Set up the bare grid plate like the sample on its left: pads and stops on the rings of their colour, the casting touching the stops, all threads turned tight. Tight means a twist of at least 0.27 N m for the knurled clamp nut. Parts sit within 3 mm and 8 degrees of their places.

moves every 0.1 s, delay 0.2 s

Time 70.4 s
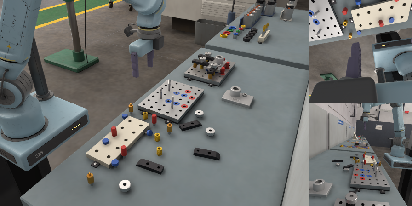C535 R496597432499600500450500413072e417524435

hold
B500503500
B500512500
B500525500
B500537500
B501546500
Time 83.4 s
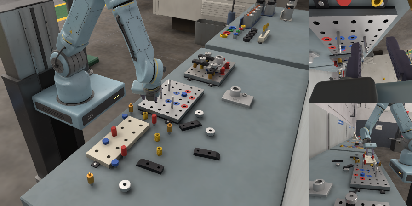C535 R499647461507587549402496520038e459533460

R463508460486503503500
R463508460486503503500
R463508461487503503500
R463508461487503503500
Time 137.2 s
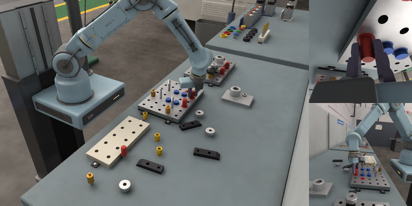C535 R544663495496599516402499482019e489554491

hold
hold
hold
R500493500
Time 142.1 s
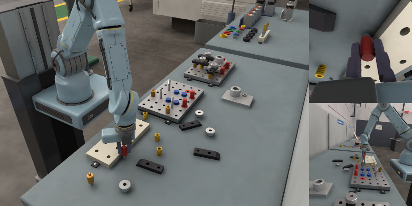C535 R477666406500600500402500482019e458543441

R500475501
R506468510500501500500
R517472526500504500500
R525480538501506500500
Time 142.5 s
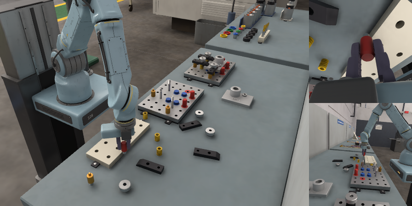C535 R477661406500600500402500482019e456540444

R528486544501506500500
R529489545500506500500
R530489545500507500500
R529490545501507499500
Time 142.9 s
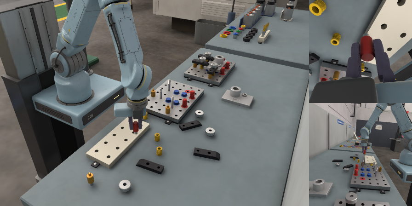C535 R488650424500600500400500491019e457533459

R529490544501506499500
R529489545500506500500
R528489545500506500500
R528490544501507500500
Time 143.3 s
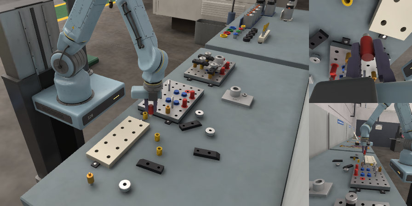C535 R500646444500600500400500501019e460531473

R529490544501507500500
R530489545500506500500
R529489545500506500500
R528490544501506500500
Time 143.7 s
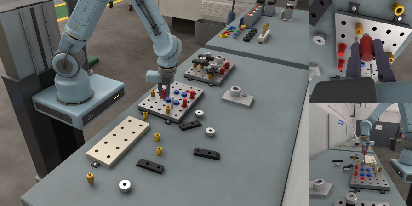C535 R513641464500600500401500512019e462530486

R528490544501507499500
R529489544500507499500
R529489545500506500500
R529490545500506500500
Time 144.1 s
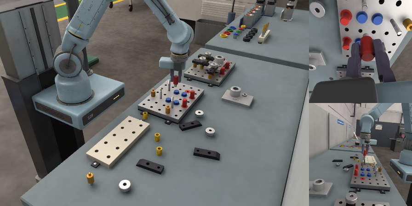C535 R525637483500600500402500522019e464532497

R528490544500506500500
R523501537501505500500
R515522523501503499500
R508537510500502499500
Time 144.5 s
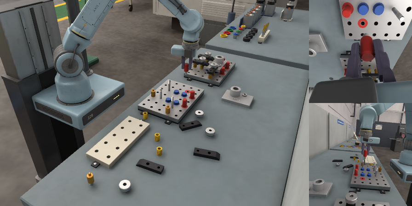C535 R536632501500600500405500530019e468536508

R503543503500501500500
R500540500
R499534498
R500523499
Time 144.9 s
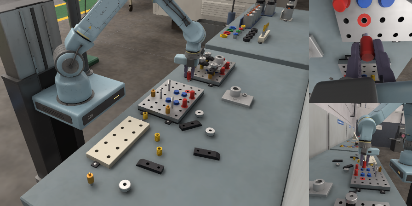C535 R540646508500600500406500533019e476544513

R500511500
R499503500
hold
hold
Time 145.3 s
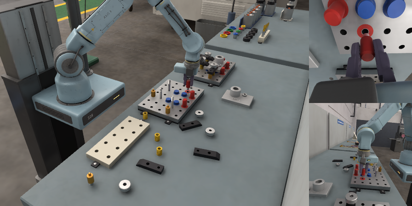C535 R540657507500600500406500533019e481549514

hold
R501503499499500501500
R501506498
R501507499499500501500
R500505499
R500506500
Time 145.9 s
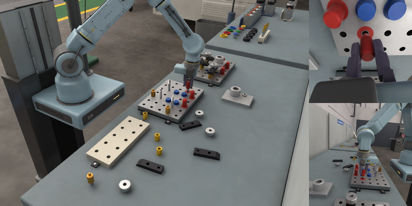C535 R540658507499600499406500533019e482550514

R500508500
R500508500
R500507500
R500504500
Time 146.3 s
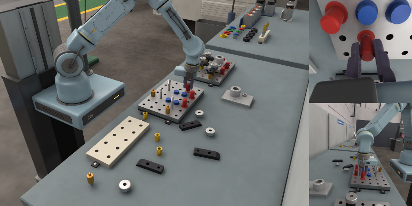C535 R540661507499600499406499533019e484552514

hold
hold
R500502500500500500514
hold
hold
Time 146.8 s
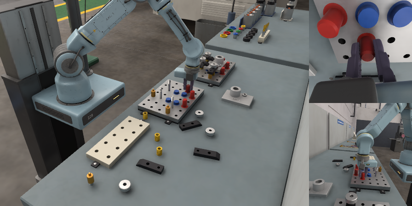C535 R540663507499600499406499533019e485553514

hold
R500494500
R501483499
R501469499
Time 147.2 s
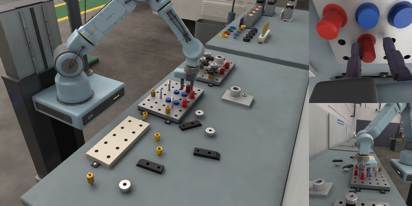C535 R540663507499600499406499533033e485553514

R500459499
R493462490500498500500
R482474475500495500500
R474488462500494500500
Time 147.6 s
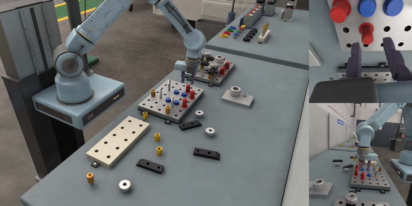C535 R541651507499600499406500533033e479547514

R471498458500493500500
R471502456500492500500
R470503455500492500500
R470504456500492501500
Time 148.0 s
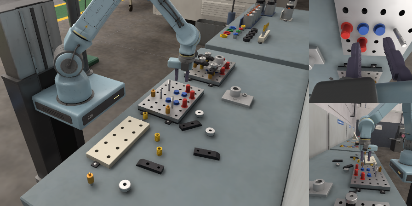C535 R531644492499600499403500525033e472538505

R470504457500493501500
R470503456500493500500
R469503455500492500500
R470503456500492500500
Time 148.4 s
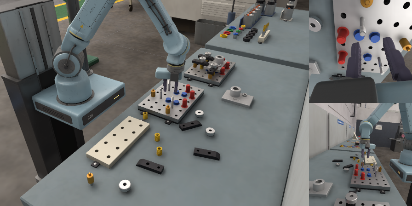C535 R520646475499600499401499514033e467534492

R471504457499493500500
R470503456499493500500
R470503456500492500500
R470503456500492500500
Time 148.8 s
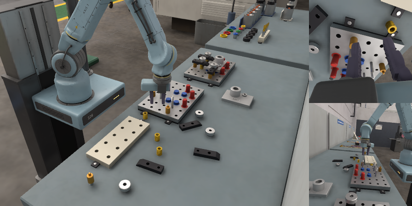C535 R505647453500600499400500501033e463531480

R470504456500493500500
R470504456500493501500
R469503455500492501500
R470503456499492500500
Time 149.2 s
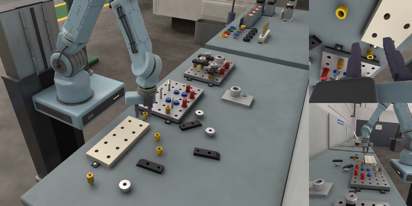C535 R494649436500600500400500490033e458531466

R470503456499493500500
R470503456500492500500
R469503455500492500500
R469503456500493500500
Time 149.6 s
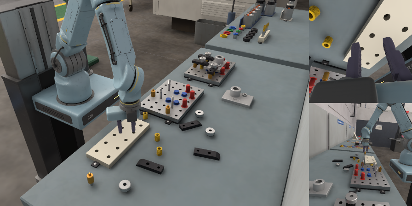C535 R481650416500600500402500479033e452533453

R470504457500493500500
R470504456500492500500
R470503456499492500500
R475506464499494500500
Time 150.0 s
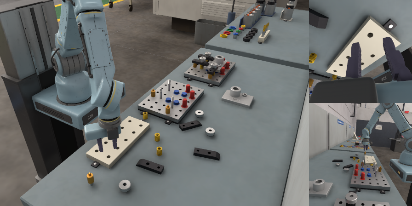C535 R466652394500600501406500466033e445536440

R484513477500496500500
R492514488
hold
R500501500
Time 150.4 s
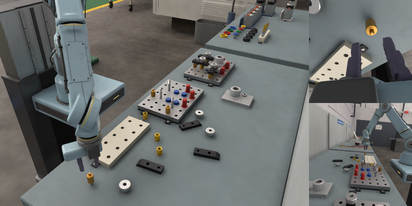C535 R456655379500600500410500457033e439542429

hold
hold
R500504500
R500510500
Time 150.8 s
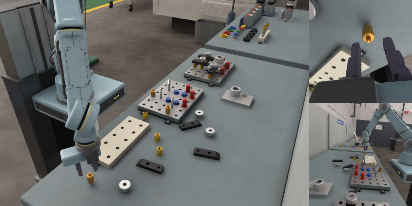C535 R455657377500600500410500457033e439543427

R500517500
R499521500
R499517500
R498509499499500501500
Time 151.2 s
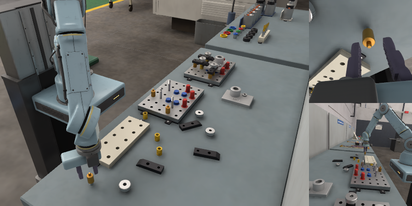C535 R455661377500600500410500457033e440545425

R499503500
R500501500500500500500
hold
hold
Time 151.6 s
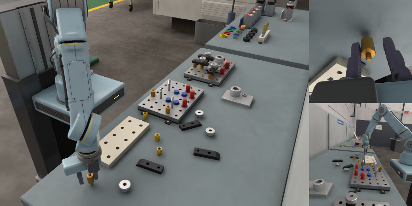C535 R455666377499600500410499457033e441548422

R500500500500500500467
hold
hold
hold
